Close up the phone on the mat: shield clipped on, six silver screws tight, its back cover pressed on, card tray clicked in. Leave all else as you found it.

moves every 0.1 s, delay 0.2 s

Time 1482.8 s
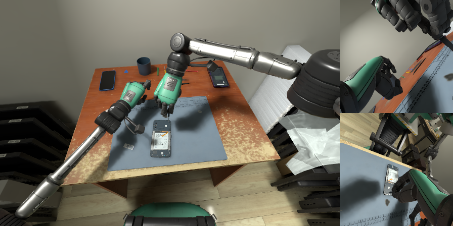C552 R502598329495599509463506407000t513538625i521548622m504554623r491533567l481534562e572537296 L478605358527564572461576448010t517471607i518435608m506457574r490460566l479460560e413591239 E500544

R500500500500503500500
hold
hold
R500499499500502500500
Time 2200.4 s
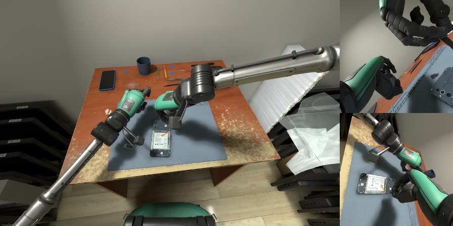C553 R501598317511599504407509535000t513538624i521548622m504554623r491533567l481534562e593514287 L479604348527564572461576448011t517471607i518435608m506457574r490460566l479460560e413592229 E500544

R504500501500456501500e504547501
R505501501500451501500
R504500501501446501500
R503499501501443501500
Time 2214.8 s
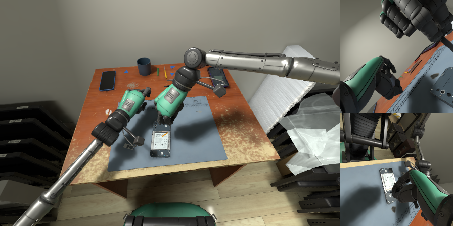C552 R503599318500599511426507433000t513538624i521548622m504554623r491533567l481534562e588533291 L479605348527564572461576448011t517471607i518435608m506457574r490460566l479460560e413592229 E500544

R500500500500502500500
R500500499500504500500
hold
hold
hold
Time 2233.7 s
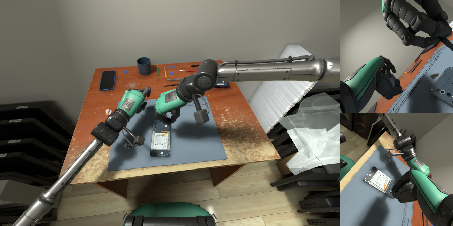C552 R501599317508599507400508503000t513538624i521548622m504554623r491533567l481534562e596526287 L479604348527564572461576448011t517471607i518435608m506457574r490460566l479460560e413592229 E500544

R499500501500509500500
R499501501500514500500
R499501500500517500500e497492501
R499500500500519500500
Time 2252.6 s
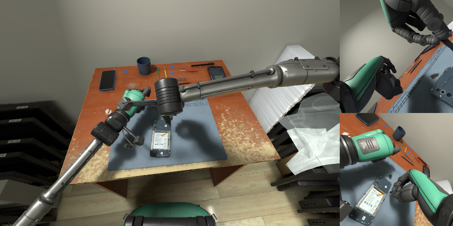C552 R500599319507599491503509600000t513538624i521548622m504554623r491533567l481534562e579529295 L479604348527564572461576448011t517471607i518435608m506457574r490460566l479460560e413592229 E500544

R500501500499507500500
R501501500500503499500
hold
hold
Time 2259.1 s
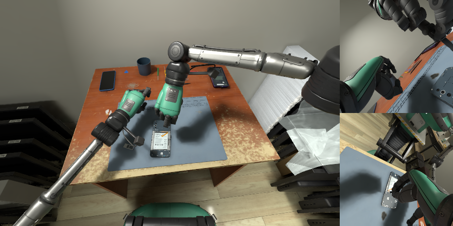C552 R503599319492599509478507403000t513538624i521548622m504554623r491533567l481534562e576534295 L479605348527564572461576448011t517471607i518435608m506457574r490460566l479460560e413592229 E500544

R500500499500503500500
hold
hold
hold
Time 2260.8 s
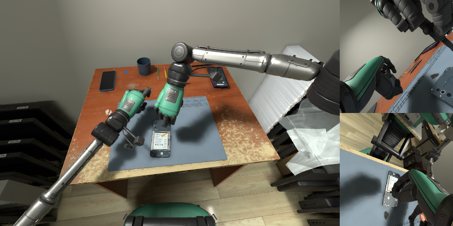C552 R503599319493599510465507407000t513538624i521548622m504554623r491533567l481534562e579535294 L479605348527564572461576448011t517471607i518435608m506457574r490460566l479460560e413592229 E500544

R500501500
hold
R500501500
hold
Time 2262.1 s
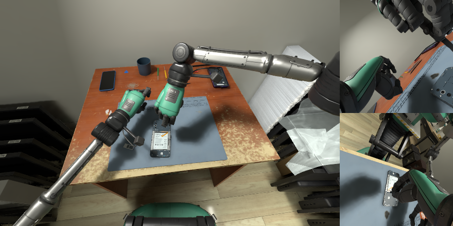C552 R503600319494599510462507408000t513538624i521548622m504554623r491533567l481534562e580535294 L479605348527564572461576448011t517471607i518435608m506457574r490460566l479460560e413592229 E500544

R500500500
hold
hold
R500500500500502500500e502496500
R500500500500504500500
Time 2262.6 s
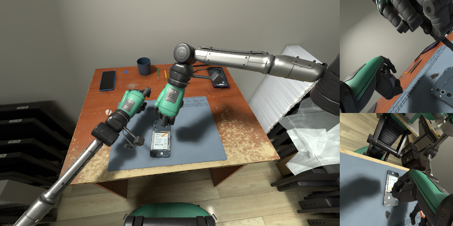C552 R503600318494599510460507409000t513538624i521548622m504554623r491533567l481534562e581535294 L479605348527564572461576448011t517471607i518435608m506457574r490460566l479460560e413592229 E500544

hold
hold
hold
R500500499500502500500
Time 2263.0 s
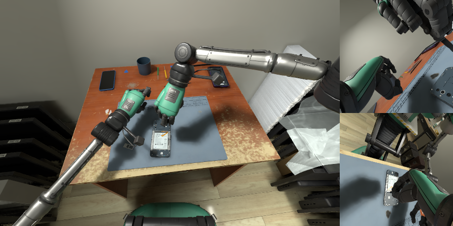C552 R503599318494599511457507410000t513538624i521548622m504554623r491533567l481534562e581534294 L479604348527564572461576448011t517471607i518435608m506457574r490460566l479460560e413592229 E500544

R500499499500504500500
hold
hold
R500500500
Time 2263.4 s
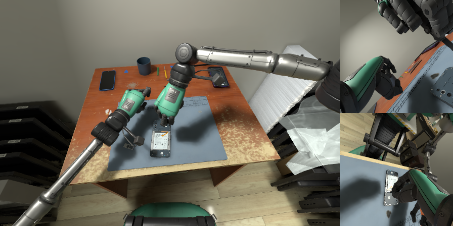C552 R503599318495599511454507412000t513538624i521548622m504554623r491533567l481534562e582534293 L479605348527564572461576448011t517471607i518435608m506457574r490460566l479460560e413592229 E500544

hold
hold
R500500500500502500500
R500500500500504500500
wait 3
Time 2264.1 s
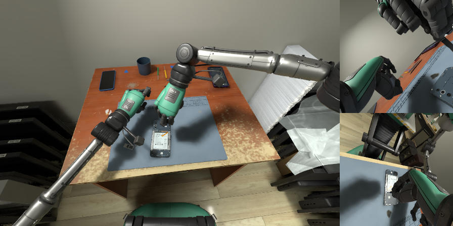C552 R503599318495599511451507413000t513538624i521548622m504554623r491533567l481534562e583534293 L479605348527564572461576448011t517471607i518435608m506457574r490460566l479460560e413592229 E500544

R500500499500502500500
R500500499500504500500
hold
hold
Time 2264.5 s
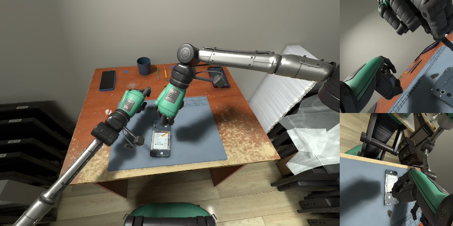C552 R503599318496599511448507415000t513538624i521548622m504554623r491533567l481534562e584534293 L479605348527564572461576448011t517471607i518435608m506457574r490460566l479460560e413592229 E500544

hold
R500499500
hold
hold
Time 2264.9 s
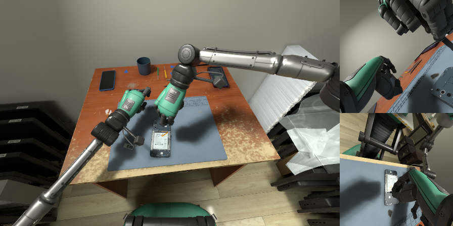C552 R503599318496599511447507415000t513538624i521548622m504554623r491533567l481534562e584534293 L479605348527564572461576448011t517471607i518435608m506457574r490460566l479460560e413592229 E500544

R500500500
hold
hold
hold
R500500499
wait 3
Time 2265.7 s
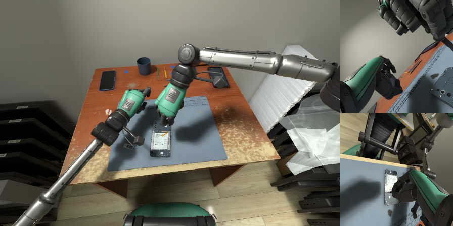C552 R503599318496599511447507415000t513538624i521548622m504554623r491533567l481534562e584534293 L479605348527564572461576448011t517471607i518435608m506457574r490460566l479460560e413592229 E500544

hold
R500499500
R500498500500501500500
R500499500500502500500
R500500500500504500500
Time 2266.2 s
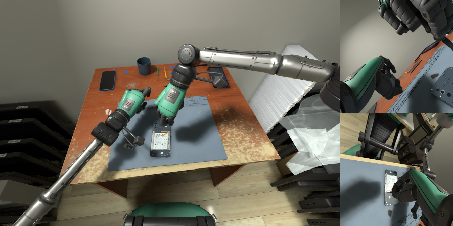C552 R503599318496599511447507415000t513538624i521548622m504554623r491533567l481534562e584534293 L479605348527564572461576448011t517471607i518435608m506457574r490460566l479460560e413592229 E500544

R500500500500504500500
R500500500500503500500
hold
hold
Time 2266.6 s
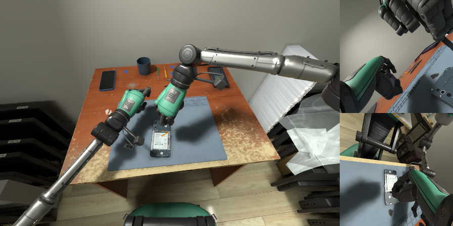C552 R503599318496599511443507418000t513538624i521548622m504554623r491533567l481534562e585534292 L479605348527564572461576448011t517471607i518435608m506457574r490460566l479460560e413592229 E500544

hold
R500499499500502500500
R500499499500504500500
hold
hold
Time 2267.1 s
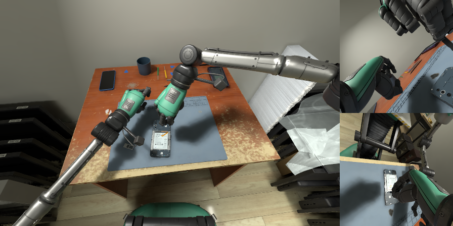C552 R503599318497599511440507420000t513538624i521548622m504554623r491533567l481534562e585534292 L479605348527564572461576448011t517471607i518435608m506457574r490460566l479460560e413592229 E500544

R499500500500502500500
R499500500500504500500
hold
hold
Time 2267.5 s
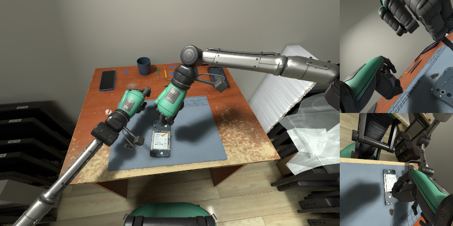C552 R503599318497599512438507422000t513538624i521548622m504554623r491533567l481534562e586534292 L479605348527564572461576448011t517471607i518435608m506457574r490460566l479460560e413592229 E500544

R500500500500502500500
R500500500500504500500
hold
hold
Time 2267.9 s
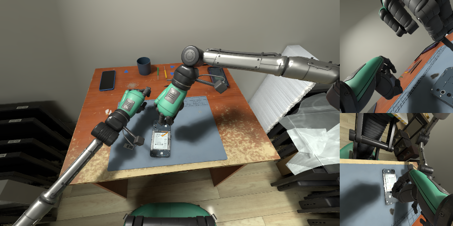C552 R503599318497599512435507424000t513538624i521548622m504554623r491533567l481534562e587534292 L479605348527564572461576448011t517471607i518435608m506457574r490460566l479460560e413592229 E500544

R500499500500502500500
R500499500500503500500
R500499500500503500500
hold
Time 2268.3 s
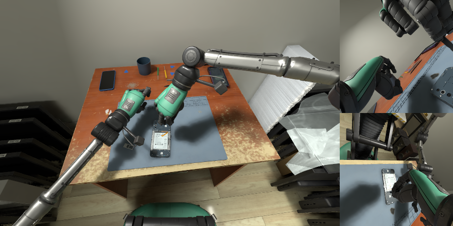C552 R503599318498599512433507426000t513538624i521548622m504554623r491533567l481534562e587534291 L479605348527564572461576448011t517471607i518435608m506457574r490460566l479460560e413592229 E500544

R500500499
hold
hold
R500500500500502500500
R500500500500503500500e501496500
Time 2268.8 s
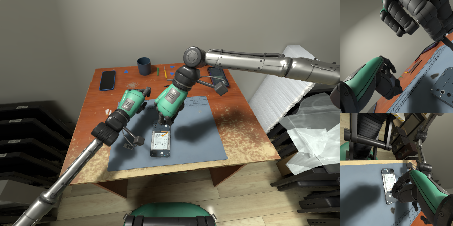C552 R503599318498599512432507427000t513538624i521548622m504554623r491533567l481534562e588534291 L479605348527564572461576448011t517471607i518435608m506457574r490460566l479460560e413592229 E500544

R500500500500503500500
hold
hold
R500499500
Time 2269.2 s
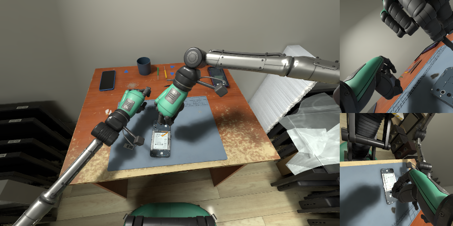C552 R503599318498599512430507429000t513538624i521548622m504554623r491533567l481534562e588533291 L479605348527564572461576448011t517471607i518435608m506457574r490460566l479460560e413592229 E500544

hold
hold
hold
R500500499
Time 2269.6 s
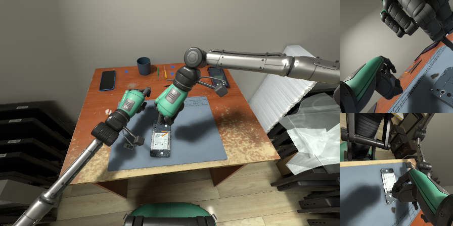C552 R503599318498599512430507429000t513538624i521548622m504554623r491533567l481534562e588533291 L479605348527564572461576448011t517471607i518435608m506457574r490460566l479460560e413592229 E500544

hold
hold
R500500500
hold
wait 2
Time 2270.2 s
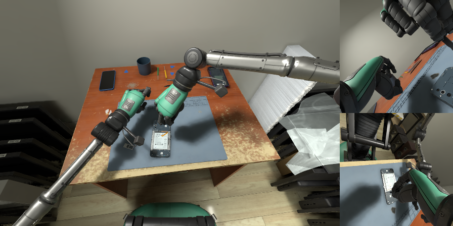C552 R503599318498599512430507429000t513538624i521548622m504554623r491533567l481534562e588533291 L479605348527564572461576448011t517471607i518435608m506457574r490460566l479460560e413592229 E500544

R500499500
R500498500
R500498500500501500500
R500499500500502500500
R500500500500503500500
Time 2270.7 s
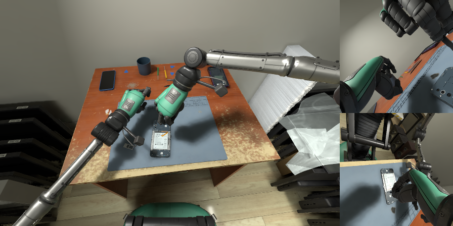C552 R503599318498599512429507430000t513538624i521548622m504554623r491533567l481534562e588533291 L479605348527564572461576448011t517471607i518435608m506457574r490460566l479460560e413592229 E500544

R500500500500504500500
hold
hold
hold
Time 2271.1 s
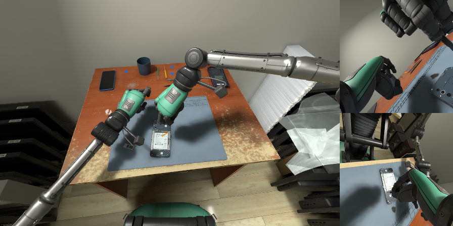C552 R503599318499599512426507433000t513538624i521548622m504554623r491533567l481534562e589533291 L479605348527564572461576448011t517471607i518435608m506457574r490460566l479460560e413592229 E500544

R499500499500502500500
R499500499500504500500
hold
hold
hold
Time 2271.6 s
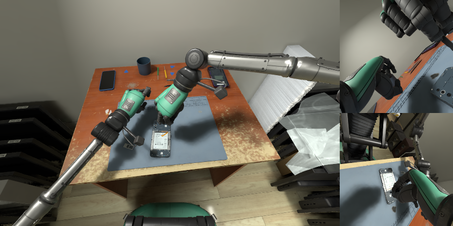C552 R503599318499599512424507435000t513538624i521548622m504554623r491533567l481534562e590533290 L479605348527564572461576448011t517471607i518435608m506457574r490460566l479460560e413592229 E500544

R500500500500501500500
hold
R500499501500498500500
R500498501500492500500
R500498501500484500500
